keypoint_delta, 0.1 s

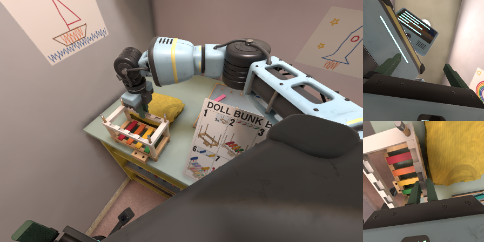R -149 421 395, 0 100 0, 44 0 90, 15. L -146 246 -9, 17 -98 10, -93 -13 35, 110. Base. Head -30 50. Camera 552, 0 76 64, 100 0 0

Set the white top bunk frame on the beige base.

R500500500493500487507500514 L500500500 B500500500
